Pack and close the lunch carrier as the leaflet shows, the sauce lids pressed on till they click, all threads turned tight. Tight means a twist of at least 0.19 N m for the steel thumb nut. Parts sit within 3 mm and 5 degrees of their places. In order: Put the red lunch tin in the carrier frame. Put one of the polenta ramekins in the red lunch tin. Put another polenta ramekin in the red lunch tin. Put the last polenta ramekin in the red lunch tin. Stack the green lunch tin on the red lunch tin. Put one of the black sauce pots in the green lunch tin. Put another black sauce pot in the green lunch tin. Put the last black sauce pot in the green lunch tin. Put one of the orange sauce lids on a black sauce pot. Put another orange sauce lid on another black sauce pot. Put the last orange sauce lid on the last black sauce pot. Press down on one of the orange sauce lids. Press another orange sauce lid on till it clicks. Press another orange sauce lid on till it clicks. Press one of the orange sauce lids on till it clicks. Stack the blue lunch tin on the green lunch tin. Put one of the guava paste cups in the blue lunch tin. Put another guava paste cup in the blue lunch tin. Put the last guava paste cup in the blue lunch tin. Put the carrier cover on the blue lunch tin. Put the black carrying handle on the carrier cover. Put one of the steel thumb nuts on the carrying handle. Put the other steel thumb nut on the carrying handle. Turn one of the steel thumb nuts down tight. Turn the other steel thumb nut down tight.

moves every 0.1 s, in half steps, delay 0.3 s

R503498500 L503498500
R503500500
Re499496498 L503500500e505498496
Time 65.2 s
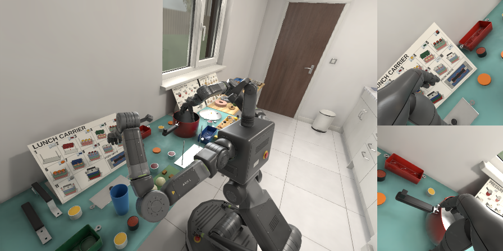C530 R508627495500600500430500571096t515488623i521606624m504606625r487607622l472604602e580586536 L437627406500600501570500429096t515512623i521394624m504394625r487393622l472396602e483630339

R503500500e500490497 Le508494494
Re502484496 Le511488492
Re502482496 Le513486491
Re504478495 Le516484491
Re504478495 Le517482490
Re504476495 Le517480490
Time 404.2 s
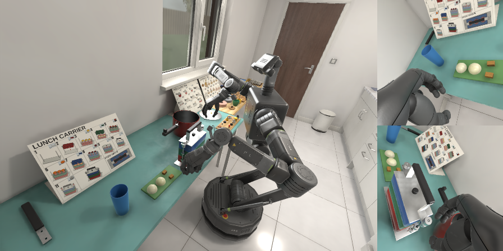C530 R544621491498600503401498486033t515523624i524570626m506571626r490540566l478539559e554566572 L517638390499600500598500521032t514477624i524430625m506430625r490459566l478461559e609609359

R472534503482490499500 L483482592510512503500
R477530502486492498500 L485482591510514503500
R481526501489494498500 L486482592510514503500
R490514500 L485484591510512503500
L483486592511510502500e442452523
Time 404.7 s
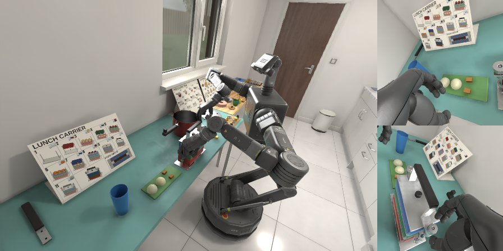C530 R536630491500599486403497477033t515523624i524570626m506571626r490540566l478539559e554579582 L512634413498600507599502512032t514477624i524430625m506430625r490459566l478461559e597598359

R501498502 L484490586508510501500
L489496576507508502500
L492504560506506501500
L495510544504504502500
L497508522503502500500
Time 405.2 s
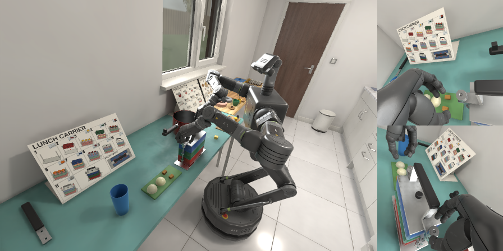C530 R534633491501598483403497475033t515523624i524570626m506571626r490540566l478539559e554583585 L507631436497599515600503502032t514477624i524430625m506430625r490459566l478461559e582584365

hold
hold
hold
hold
hold
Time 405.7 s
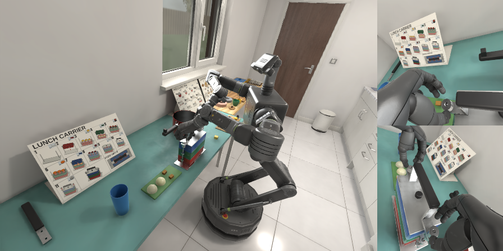C530 R534633491501598483403497476033t515523624i524570626m506571626r490540566l478539559e554583585 L506633444497598518600503500032t514477624i524430625m506430625r490459566l478461559e575580369

R502498503 L504496502
hold
R504496502
L503498500
R502498503
hold
L500498503
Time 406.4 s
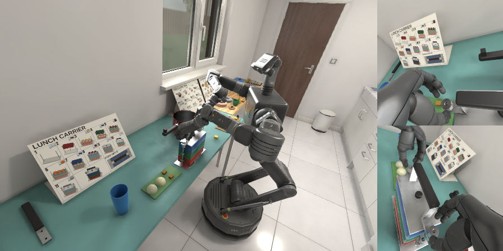C530 R534633491501598483403497476033t515523624i524570626m506571626r490540566l478539559e554583585 L506633444497598518600503500032t514477624i524430625m506430625r490459566l478461559e575580369

R501500502498500501500 L498498504498500501500
R500506500 L498504504
R501512502 L501510504
R501516502 L501516504
R501518502 L502518503
R503516500 L503518500
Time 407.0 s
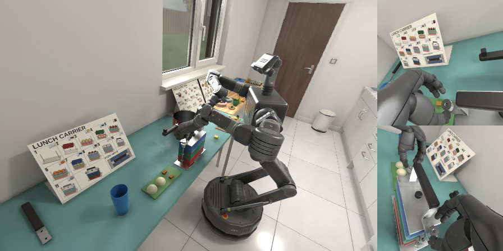C530 R534634491501598482403496476033t515523624i524570626m506571626r490540566l478539559e554584586 L506634444497599517600503500032t514477624i524430625m506430625r490459566l478461559e575580369

R503514500 L503512500e502498499
L501506502e500492503
R502502503 Le500492503
L501498502
hold
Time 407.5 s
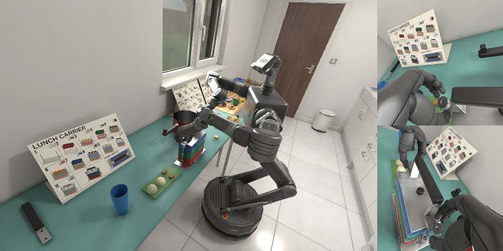C530 R534638491501598482403496476033t515523624i524570626m506571626r490540566l478539559e553587585 L506638444497599517600503500032t514477624i524430625m506430625r490459566l478461559e574580369

hold
R502496499500502500500t500505500i500494500m500494500 L503498500501500502500t501495500i500505500m500505500
hold
Rt500505500i500494500m500494500 L504498502500502500500i500505500m500505500
R501498502500506500500t500504500 L502496503500506500500t500496500i500503500m500504500
R501498502500530500500t500509498i499495499m500495498r500500499 L502498503500530500500t501492498i499504499m500504498r500500499e515494494
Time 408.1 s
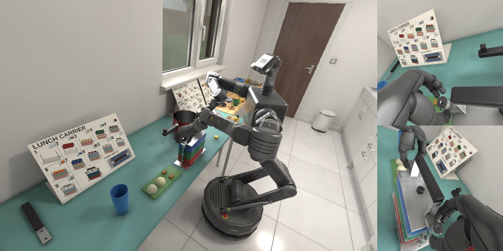C530 R534639491501598482403496476028t515525624i524568626m506568626r490540566l478539559e553587585 L505639444496598517600504500028t515475624i524432625m506432626r490459566l478461559e574580369

R501498502500554500500t501518494i499491497m499491496r500500497l501500497 L501498502499554498500t502478493i498510497m500510496r500500497l501499498e521486492
R503498500501566502500t502519494i499491497 L499498498500566500500t503474490i498512496m500512494
R503498500501568502500t502516495i499494498m500494497r500500497 L497498500500568500500t502476491i499512496r500500497l501499497
R503496500500568500500t503516495i499493498m500492497r500500497l501500498e485468419 L497496502500566500500t501476491i499514495m500512495r500500497
R503496500500568500500t503515496m500493497l501500498e494442418 L498496504500566500500t499478492i498513496l500500498
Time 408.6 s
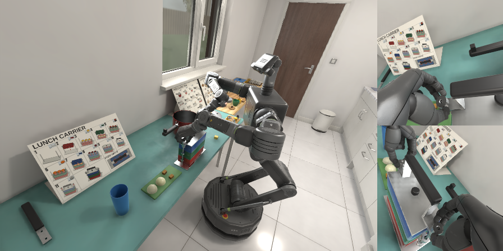C530 R534639491497598483400497502017t514529624i523561625m506562625r490540564l479539558e550585575 L506639444502598517596503473017t516469624i523437625m506437625r490459564l479461558e577578368

R502496499500570500500t503514496i499494498r500500497l500500498e503436413 L498496504501570502500t499479493i498511497m499510497r500500497l500500498
R502496499500576500500t503513497m500493498r500500497l500500498 L500496503501578502500t498482494i498508498m499507498l500500498
R502496499500580500500t503510498i499496499m500495499l500500498 L501496504500580500500t497488496i499506498m500505498r500500497l500499498
R502498499500572500500t503508498r500501497l500501498e501498434 L499496506500572500500t497492498i499504499m500503499l500499498e446498535
R502498499500560500500t503507498i500497499m500496498 L499496506500562500500t496495499i500503499m500502499r500499497l500499498
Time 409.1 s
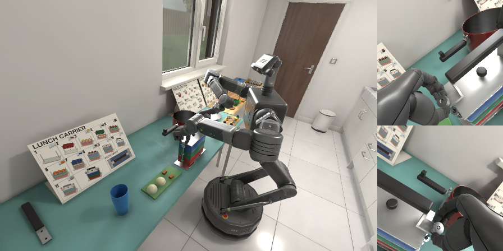C530 R534639491487598488420497560017t514530624i524561625m506563625r490540560l479539554e548575554 L505639444511598514563503422016t517469624i524438625m506438625r490459560l479460555e572581370

R503498500500536500500t503505499i500498499m500497499 L502496503500538500500t496496499m500501500
R503498500500514500500t503503499r500502500l500501500 Li500502500r499498499
Rr500501501l500500501 Lt498496499m500501500r499499501l500500501
Rt502505499m500496499 Lt499497499i499501499r500500502
Rt502508498i499496499m500494498 Lt499498499m500501499r500501502l501501502
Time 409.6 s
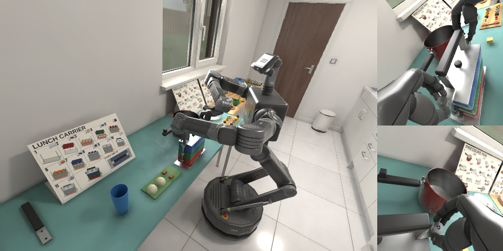C530 R534639491483598496459496591018t515529624i524562625m506563625r490541557l479540552e548576544 L505639444516598507518504402018t515471624i524437625m506437625r490458557l478459552e563581376

Rt502512497i499494498m500493497r499501499l500501499 Li500501499m500500499r500501503l501501502
Lt500497499m500501499l501501502
Rr500501498 L503498500t501491498i500504499m500503499
Rl500500499 Lt502484496i499508498m500507498r500499500
Rt502510498 Lt502477492i498511497m500511496r500499498l500499498
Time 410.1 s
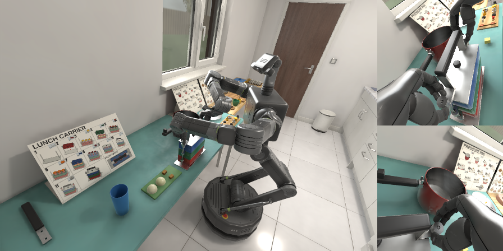C530 R534639491483598496459496591018t515530624i524562625m506563625r490542558l478541553e548576544 L505639444516598507517504402019t514471624i524437625m506437625r490459559l479460554e563581376

Lt502479493m500510496r500499497
Ri499495499 Lt502482494
Rt501505499i499497500m500496499 Lt501490497i499505498m500505498r500500499
R500498503t500501500i500499500m500499500 Lt500499500i500501500m500501500r500500502l500501501
R500498503498482501500t500499500i500501500m500501500 L503498500500482500500t500501500i500499500m500499500
R500498503500446500500t500499500i500502500m500502500 L504498499498444501500t500501500i500498500m500498500
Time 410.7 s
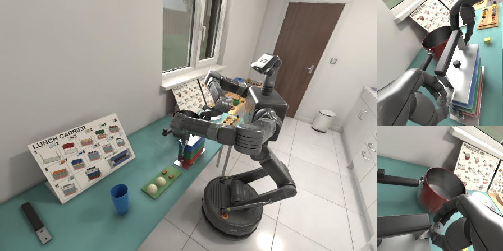C530 R534639491483598496459496591017t515530624i524562625m507563625r490543556l478541551e548576544 L505639444516598507517504402016t514469624i524438625m506437625r490458558l478459553e563581376

R501498504500420500500t500498500i500503500m500502500e508470558 L506498498498418501500t500502500i500498500m500498500
R501498504500420500500t500498500i500503500m500503500 L506498501501420502500t500503500i500498500m500498500e554480472
R501498504500426500500t500497499i500503499 L504498502501428502500i500497500m500498500
R501498504500434500500e511490566 L503498500500434500500m500498499e530458497
R501496504498438501500i500503500m500502500r500499504l501498502 L503496500500436500500l501500501
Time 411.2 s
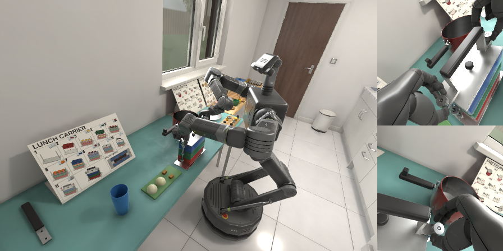C530 R534639491486598490426497567023t515527625i524564625m507566626r490543556l478541551e549573551 L506639444512599512556503417022t514472624i524435625m506434626r490458560l478460554e570580372

R500498503498440501500t500499501l501498506 L504496502500440500500t501501500m500499500r500500502e512450513
R500498503500442500500t500500501i500502501r500497504 L505496504500442500500t501502500i499499500l500500503e503478508
R500498503500444500500r500499505l500500503 L504498502500442500500l500500503e496504501
R500498503500444500500i500501500r500499505l500500502 L500498500500442500500m500499500r500500502l500500503
R501498502500450500500l500500502 L500498500500448500500r500500502
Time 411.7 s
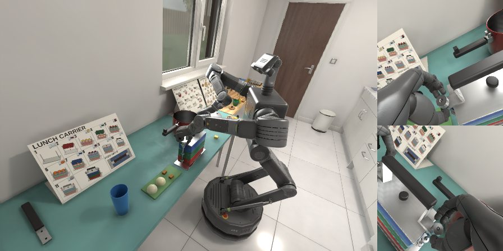C530 R534639491494598483401496515029t515524624i524568625m507569626r490542560l479539555e552571569 L506639444503598517592504461027t515474624i524432625m507432625r490458561l479460555e578568371

R501498502498470501500 L500496503501470502500l500500502
Rr500500501l501500502 Lr500500502
L502498499500498500500r500501501
Lr500501501l501501501
Lr500501501
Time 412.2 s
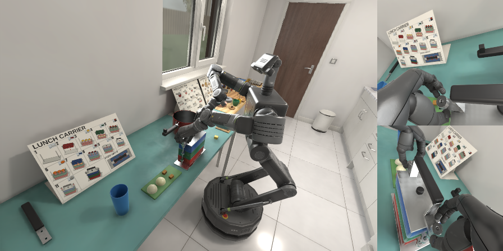C530 R534639491501598482403496476029t515525625i524569625m507569626r490540565l478539559e555574583 L506639444496598518600504499029t515475624i523431625m507430625r490458564l478460559e575567373

Rt500504500i500498501m500496500 Lt500498500i500503500m500503500r500501501
Rt500506500i500496501m500494500 Lt500496500i500505500m500505500r500501501
R503498500500502500500i500495500
Rt500506499i500497499m500498499 L501498502t500497500i500503500m500504500
R502498499500506500500t501515495i499494497m499495497r500500498l500500498 L501498502500506500500t500501500i500501500m499500500
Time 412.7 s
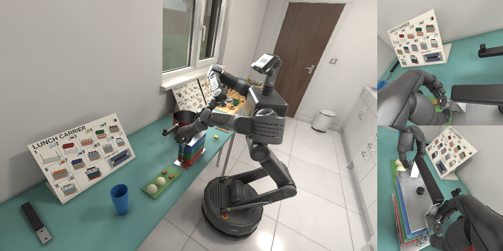C530 R534639491501598482403496476026t515526625i524568626m507566626r490540566l479539559e555574583 L506639444496598518600504499026t515474624i523433625m507433625r490460566l479461560e575567373

R501498502500524500500t501503499i500499500m500499500r500500501l500499500 L501498502500524500500t501489497i499506498m499506498r500500499l500500499e510490500
R501498502500542500500t501504499m500499500r500500501 L501500502499542498500t503474490i498514495m499512494r500500497l500500497e515472507
R501496502500550500500t501511498i500497500m500495499r500500499l500500499 L501498502499550498500t504465485i497519493m500517492l501500497e511460514
R503498500500550500500t503521494i499492498m499490496r500500497 L501496502500550500500t503469486i498518493m500515493r500500497e505466516
R503498500501550502500t503522493i499492497l501500497 L498496501501548502500t503470487i498519493m500515494r500500497l501499497
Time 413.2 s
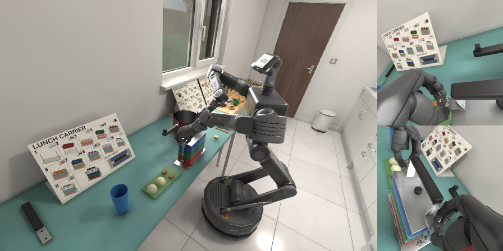C530 R534639491498598482400497492020t514528624i524563625m506564626r490540566l479538559e554573578 L506639444500598518598503483018t516469623i523436625m506437624r490460565l479461559e577564374

R503498500501552502500t503517495i499495498m500492497r500500497l501501497 L500496503501550502500t502473489i498517494m499514495
R500498500500550500500t502512497i499497499m500494498r500500497 L500496503500550500500t501477491i497514496m499511496r500500497
R500498500500550500500t502508498i499498500m500495498l501501498 L501496504498550501500t500482494i497510497m500508497r500500497l500500498
R501498502498558501500t503507499i500499500m500496499r500500497l500500498 L501498504498558501500t499488496i498507498m501504498l500500498
R503498500500570500500t503505499i500499500l500500498 L501498504500570500500t499492498i499505498m501503499r500499497l500500498
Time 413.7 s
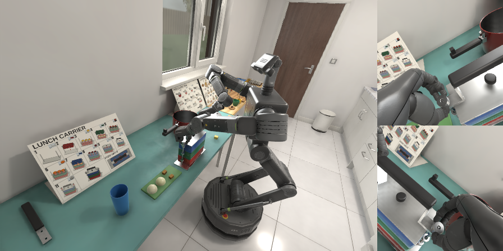C530 R534639490491598485407497537017t513530624i524561625m506563625r491540562l479540555e550571563 L505639444508598516581503442016t517468623i524437625m505438624r490460561l479460555e576568372

R502498499500578500500t502504499i500501500m500497499r499501499l499501499e489524431 L501498504502580499500t498496499i500503499m500501500l500499498
R502498499500574500500t502503499l500501501 L501496504503574500500i500504499
R503498500500562500500m500497499r499501502l500500502 L501496504501560502500t499492498i499506499m500503499r499499499
R503498500501536502500t502503500r500500503l501499503 L502498503501536502500t499490497i499506498m500504498r499498499l500499499
R503498500500514500500t502504499i500499500m500496498 Lt499488497i499508498m500506498
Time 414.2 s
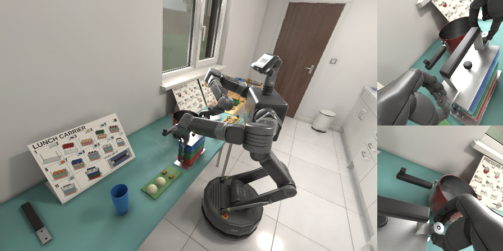C530 R534639490484598492440497580019t514529624i524563625m506564626r490541559l479540553e548574550 L505639444515598510538503408018t516470624i524436625m506437625r491459557l479460552e569576373

Rt502505499m500495498r500500501l500500501 Li499507498
Rr500500499l500500499 Lt500487496i499508498
Rt501504500m500496499 Lt500489497i499506498m500505498
Rt500501500m500499500r500500499l501500500 Lt500496499i500502499m500502499
R501498504500496500500t500499500i500501500m500501500r500500501 L504498502498494501500t500501500i500499500m500499500
